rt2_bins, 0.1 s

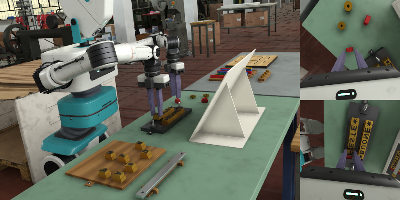R 378 6 38, 0 0 -100, 99 -13 0, 24. L 370 275 38, 0 0 -100, 75 -66 0, 38. Camera 908 -1158 496, -41 86 -30, 91 40 -10

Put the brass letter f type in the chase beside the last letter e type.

0 128 130 127 128 128 128 225 128 128 128 128 128 128 179
